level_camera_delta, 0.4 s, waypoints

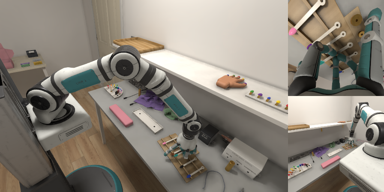R 259 701 463, 5 100 2, 47 0 -88, 7, tips 0 -11 133, 106 -34 135, 7 9 133, -7 9 133, -103 -34 136. Base. Camera 745, 2 57 82, 100 -4 0

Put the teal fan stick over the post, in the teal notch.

R490475513499495498493t500502499i502500498m499498499r501499499l499500500 B500500500
